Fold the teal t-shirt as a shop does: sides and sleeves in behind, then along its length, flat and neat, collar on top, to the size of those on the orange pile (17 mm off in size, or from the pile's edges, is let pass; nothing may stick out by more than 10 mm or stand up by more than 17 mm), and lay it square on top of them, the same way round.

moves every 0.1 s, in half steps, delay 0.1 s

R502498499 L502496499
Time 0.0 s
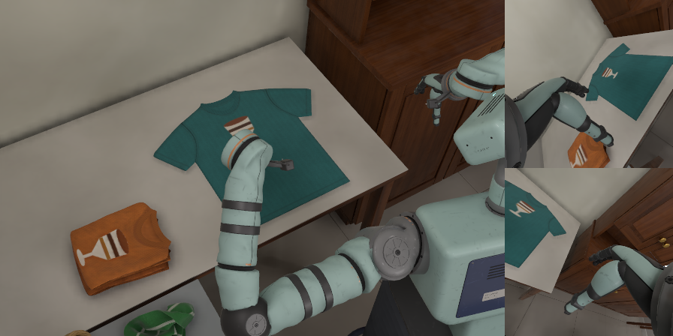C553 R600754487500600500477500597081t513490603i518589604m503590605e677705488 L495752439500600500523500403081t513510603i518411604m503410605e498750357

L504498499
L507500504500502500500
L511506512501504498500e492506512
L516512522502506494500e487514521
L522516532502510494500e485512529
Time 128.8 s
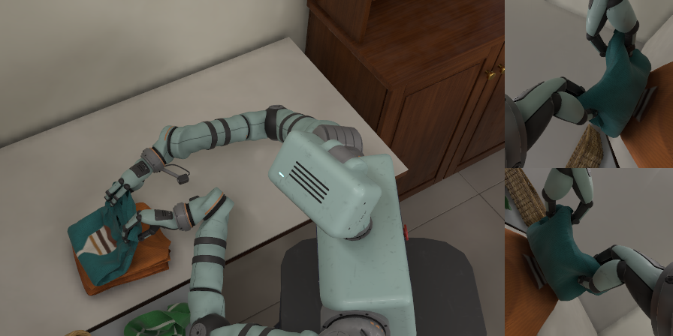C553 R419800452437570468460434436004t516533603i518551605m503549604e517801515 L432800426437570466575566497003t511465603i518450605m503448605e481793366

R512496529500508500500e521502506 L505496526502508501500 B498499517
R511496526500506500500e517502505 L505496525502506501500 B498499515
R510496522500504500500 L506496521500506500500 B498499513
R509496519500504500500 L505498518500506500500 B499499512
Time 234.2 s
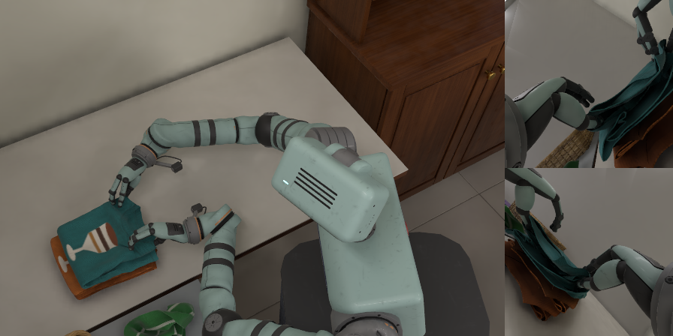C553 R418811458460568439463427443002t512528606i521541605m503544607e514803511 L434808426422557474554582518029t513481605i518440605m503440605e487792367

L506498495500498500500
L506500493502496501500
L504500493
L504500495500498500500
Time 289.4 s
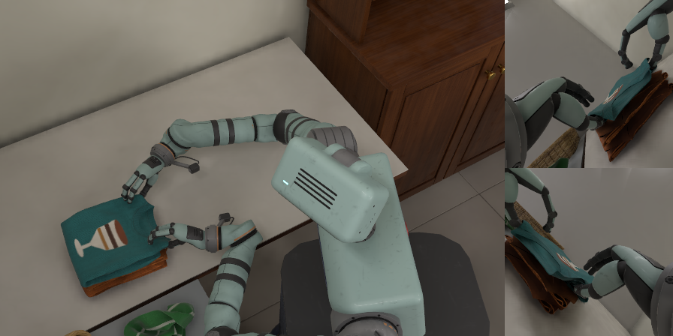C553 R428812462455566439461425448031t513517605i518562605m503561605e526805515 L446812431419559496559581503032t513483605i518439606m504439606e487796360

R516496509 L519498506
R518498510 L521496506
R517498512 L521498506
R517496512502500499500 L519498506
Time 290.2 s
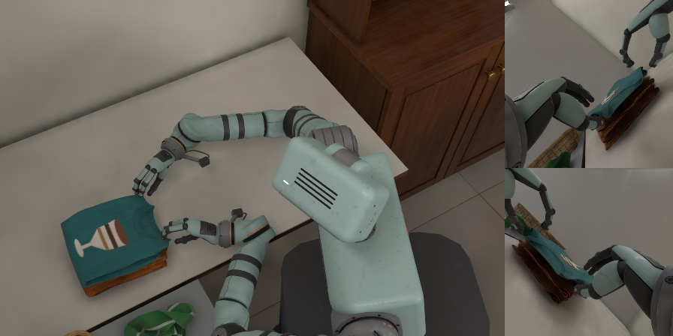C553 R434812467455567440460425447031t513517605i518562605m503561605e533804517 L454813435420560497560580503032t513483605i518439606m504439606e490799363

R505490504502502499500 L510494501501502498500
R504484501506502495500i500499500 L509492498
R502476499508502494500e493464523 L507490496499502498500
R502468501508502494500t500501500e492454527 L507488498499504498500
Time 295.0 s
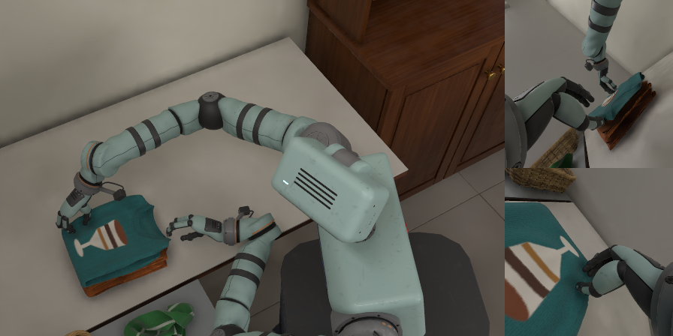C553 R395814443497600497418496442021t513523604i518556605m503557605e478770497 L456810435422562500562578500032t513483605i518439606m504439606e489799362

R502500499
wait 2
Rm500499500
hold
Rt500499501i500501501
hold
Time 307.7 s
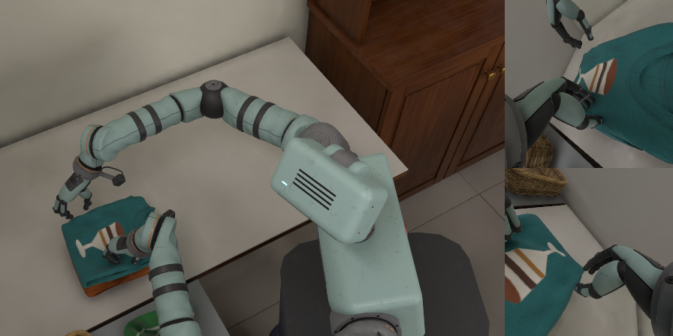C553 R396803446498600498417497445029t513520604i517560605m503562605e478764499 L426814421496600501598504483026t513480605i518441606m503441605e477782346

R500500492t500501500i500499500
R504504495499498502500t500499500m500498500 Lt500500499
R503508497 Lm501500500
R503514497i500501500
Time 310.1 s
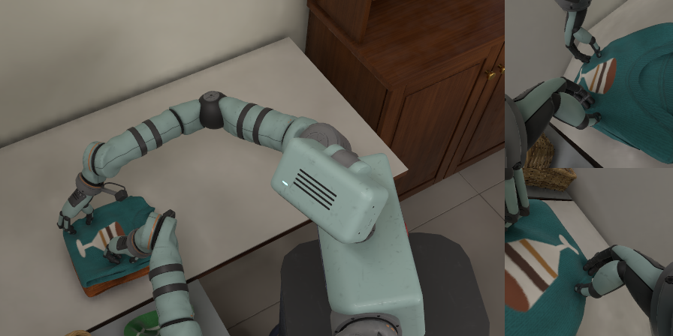C553 R396815444497600498418496443028t513519605i518559605m504560606e478770498 L426814421496600501598504483012t513470602i518447604m504445604e477782346

Lt500500501i500501500
Rt499498500 Lt500503501i500499501m500501500
Ri499500500 Lt500504501i500498501
R503498497 L502496499m500501501
R503496497 L502494499
R502490499 L502490499
R502486499t500499500m500500499 L502486499t500502501e496486501
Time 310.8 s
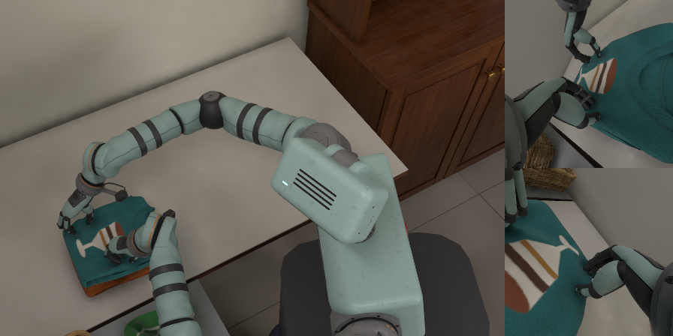C553 R396815444497600498418496443028t512519605i517559605m504560606e478770498 L426814421496600501598504483016t513474604i518445605m504446605e476782346

R502482499 L502482499e496484501
R502480499t501499500 L503480497
R502478499t501500500 L503478497
R502476499 L502476499t500504500i500496501m500495500
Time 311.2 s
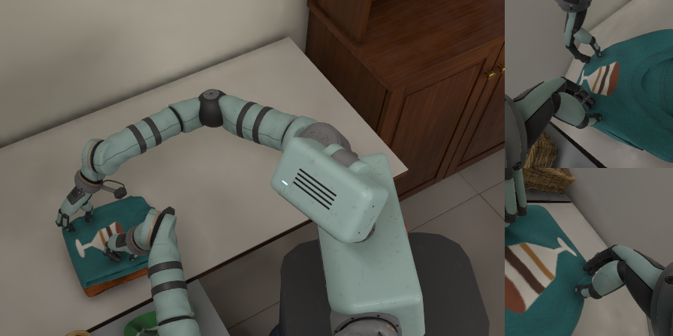C553 R396811444497600498418496443029t512518605i517559605m504560605e478768498 L427811421496600501598504483018t513476604i518445605m504446605e476779346

R502474499t500501500m500500501 L504472499499500502500
R504470499 L508468500501500504500t500504500
R504468499500498500500 L514464502502498509500i500499500
R502466501 L519460506503498511500
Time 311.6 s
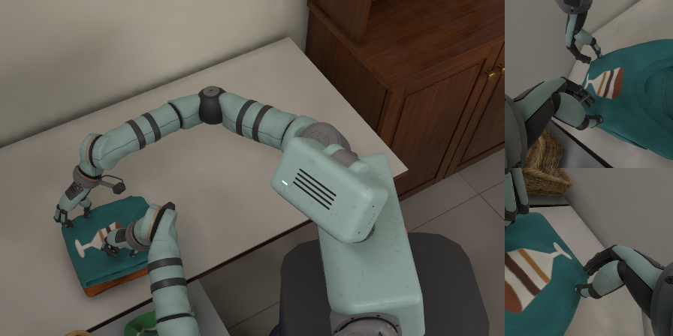C553 R396806444497600498418496443029t513519605i517559605m504560606e478765499 L427805421494600501598506483026t513480604i518442606m504441605e475777346

R504466501500498500500e495480496 L521464506502498513500i500499500
R504468501500498500500i500501500m500501500 L523472507502498515500m500499500
R505472504500498500500 L527482508503498518500
R505476506500496500500t500499500 L531492509503498518500t500501500
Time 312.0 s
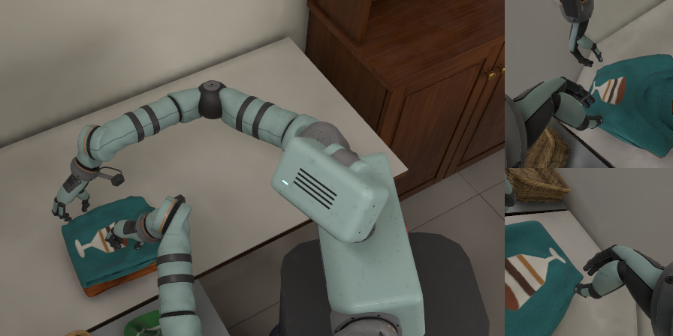C553 R397800445497600497419496441029t513519605i517560605m504560606e478761499 L431798423483598503597518485027t513480604i518441606m504441605e475777346

R504478507500494500500 L534496510502496520500
R505478510500494500500 L538498512502496521500i500499500
R507478512500494500500 L542500513503496524500
R508478515500492500500i500501500 L545500516503494526500t500501500m500499500
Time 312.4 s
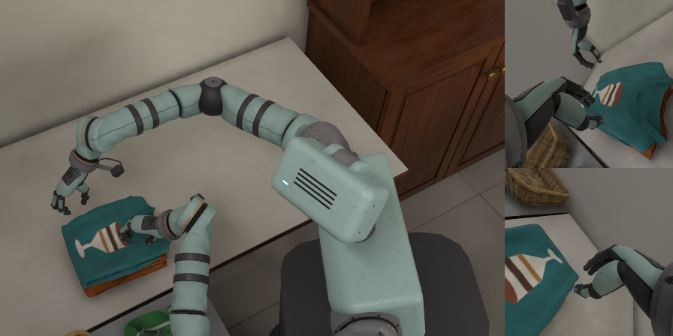C553 R397795447497600497422496438030t513518605i517560605m503561606e479760501 L438798426467594504594533488028t513481604i518440606m504440605e477781348

R507480517499490502500 L546502514503494526500e510524522
R507482517499490502500t500499500m500501500 L546504514503494526500e512522522
R509482519500490500500 L544506513501494523500
R509480519500490500500 L542504515501496523500t500501500i500499500
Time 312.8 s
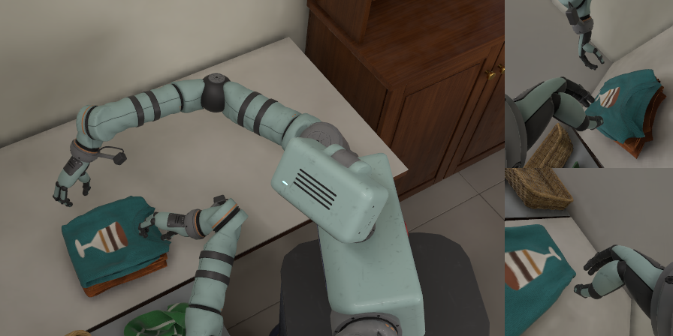C553 R398791452497600496427495432031t513517605i517561605m503561606e480759503 L448799430447585504585553493030t513482604i518440606m504439605e480788354

R509482517500490500500 L538504512502496521500
R509482517500490500500i500501500 L533504508502496520500
R509484519500490500500 L527510506501496517500
R507486517500492500500 L524512505499496516500m500499500
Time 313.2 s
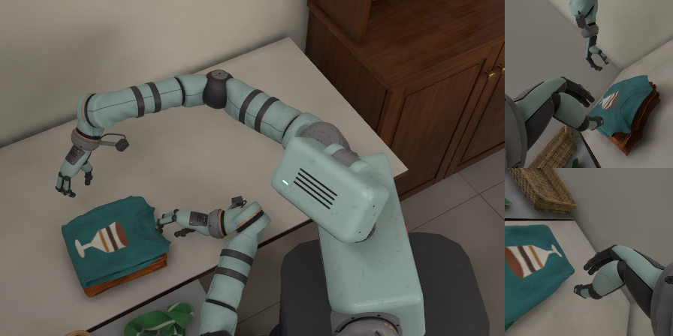C553 R400789456497600496432495427032t513517605i517562605m503562606e482758504 L454800432436577504577564496031t512482604i518439606m504439605e485794358

R508488515500492500500 L522516504500496515500
R506488514499492502500t500499500m500501500 L522518504502498515500
R507488512500494500500 L518518503500498515500e506506508
R506490508500496500500 L516516503501498511500e506504508
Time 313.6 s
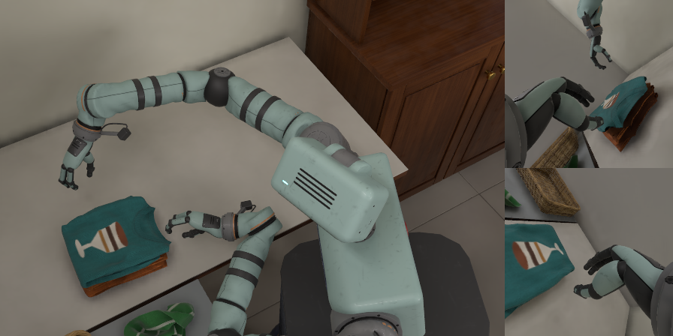C553 R401787460497600495436494423033t512517605i517562605m503562606e482758506 L458804433427568502568573498031t512482604i518439606m504439605e488797360

R505492506502496501500 L514512502500498508500
R505494504 L511508499500498506500
R504496501500498500500 L507504498
R502496499
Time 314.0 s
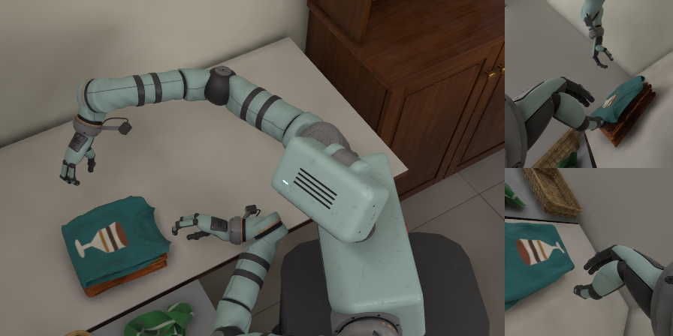C553 R401786461497600496439495421033t512516605i517562605m503563606e483757506 L461807434423564501564577499031t512482604i518439606m504438605e490799361

hold
hold
R504498499498500501500
R508500500497500503500
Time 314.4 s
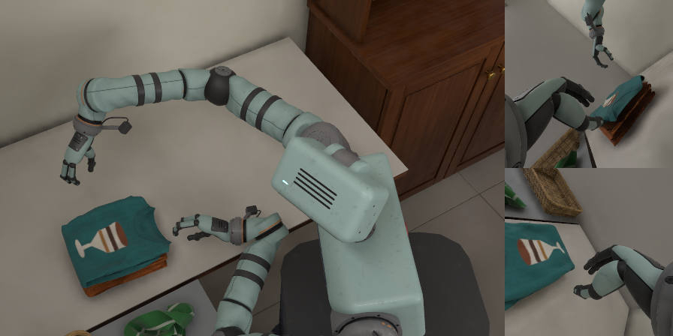C553 R401786461497600495439494421033t512516605i517562605m503563606e483758506 L461807434423564501564577499031t512482604i518439606m504438605e490799361

R513504504494498507500
R517506507489498507500
R520508508486496511500
R524510511484496512500
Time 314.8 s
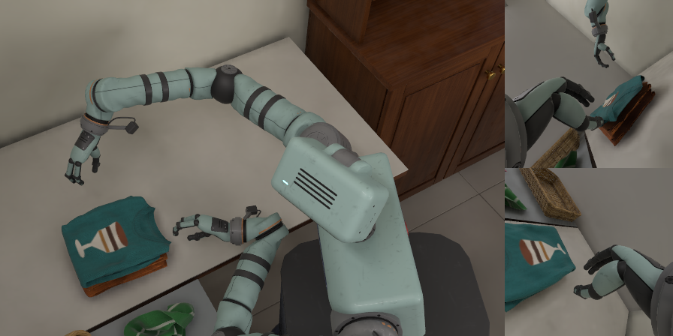C553 R405788463490598486441483421033t512516605i517562605m503563606e488761511 L461807434423564501564577499031t512482604i518439606m504438605e489799361

R526514512481496513500
R526516512481496513500
R526518512481494513500
R526520512479494515500
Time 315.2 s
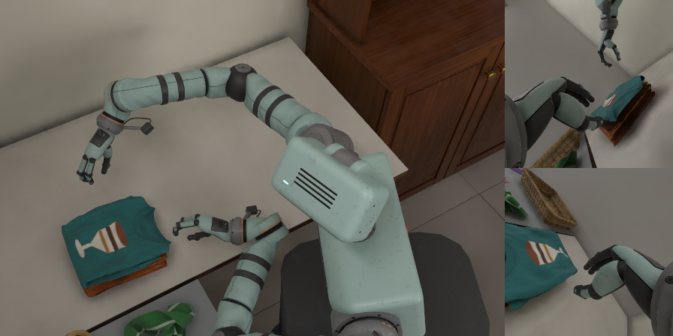C553 R409792465482595474446468422033t512516605i517562605m503563606e497767517 L461807434423564501564577499031t512482604i518439606m504438605e489799361

R524520511479494515500
R522520511479494513500
R520520508482496511500
R517520507484496510500
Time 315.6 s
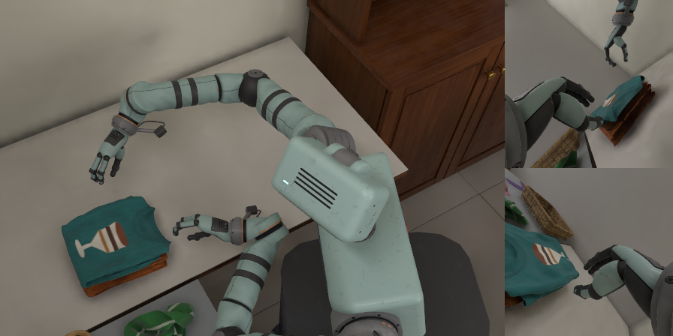C553 R413797467473587459453451427033t512516605i517562605m503563606e504776520 L461807434423564501564577499031t512482604i518439606m504438605e489799361

R513520504484496510500
R510522501484496510500
R510524501484496510500e508556481
R512526502485496508500e508566473
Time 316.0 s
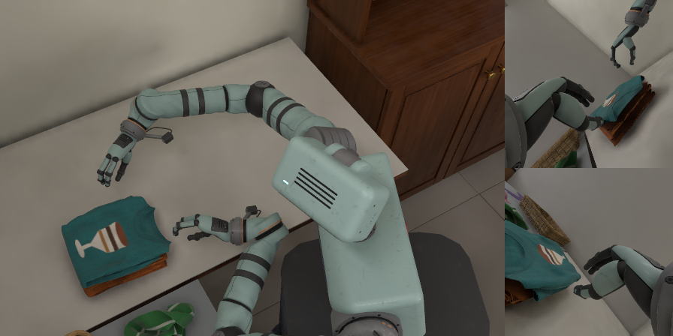C553 R416803468468578446460438433033t512516605i517562605m503563606e508787518 L461807434423564501564577499031t512482604i518439606m504438605e489799361

R513528500485494508500e506566466
R511528497485494508500e504560466
R509526497487496509500e503550468
R509522497488498507500e502540471
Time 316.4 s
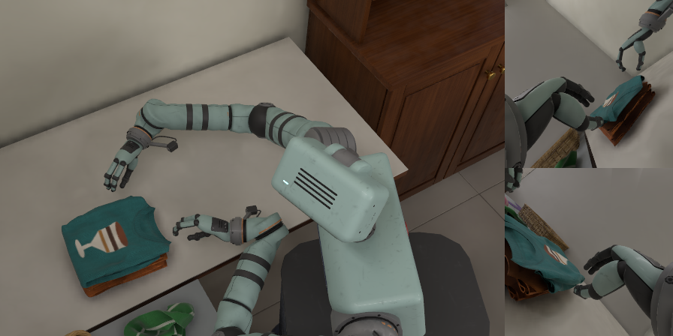C553 R418809468466570437467428439033t512516605i517562605m503563606e510800512 L461807434423564501564577499031t512482604i518439606m504438605e489799361

R508516494493498504500e501528475
R506512493495498503500e498522479
R507506492e496516484
R505502491e498512487
